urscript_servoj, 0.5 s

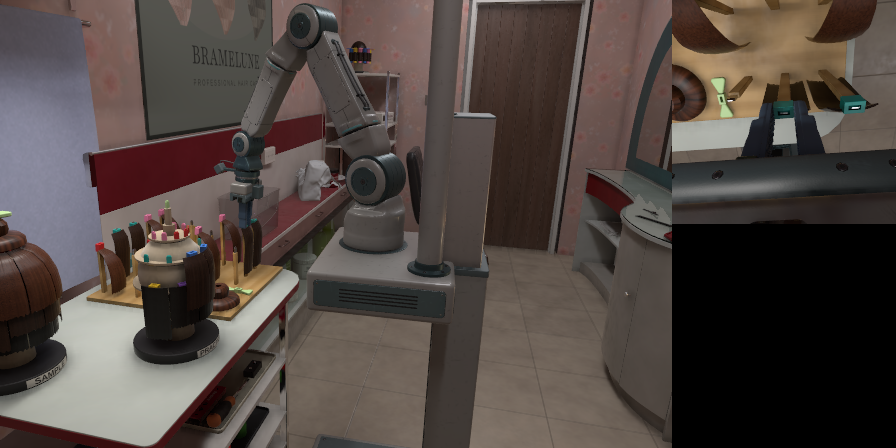R joints 21 23 1 127 3 26 -20, 443 -135 974, 8 0 -100, -5 -100 -1, 18. Torso joints 597. Base. Camera -76 1142 1355, 19 -94 -27, -98 -20 2
servoj([0.3669, 0.4020, 0.0143, 2.2208, 0.0510, 0.4486, -0.3453])
rq_move(213)
set_torso([0.597])
set_base([0.000, 0.000, 0.0000])

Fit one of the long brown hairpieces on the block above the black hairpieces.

servoj([0.3679, 0.2546, 0.0085, 2.1886, 0.0445, 0.6279, -0.3412])
rq_move(226)
set_base([0.000, 0.000, 0.0004])
